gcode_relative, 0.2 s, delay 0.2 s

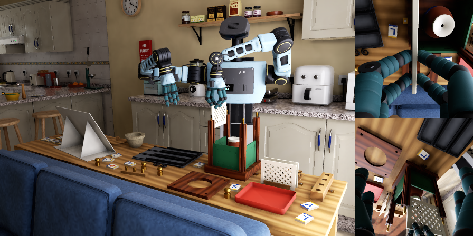R 409 -275 340, -3 21 -98, -99 -16 0, 112, tips 19 -66 131, 19 66 131, -19 66 131, -19 -66 131. L 363 -73 315, 0 0 -100, 36 93 0, 0, tips 18 9 130, 19 -7 130, -19 -8 131, -19 9 130. Base. Camera 1811 119 556, -95 -25 -20, -25 97 -2

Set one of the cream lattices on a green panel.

T2 G91 G1 X-0.3 Y0.0 Z-16.2 A-0.2 B0.3 C0.0 S0.0
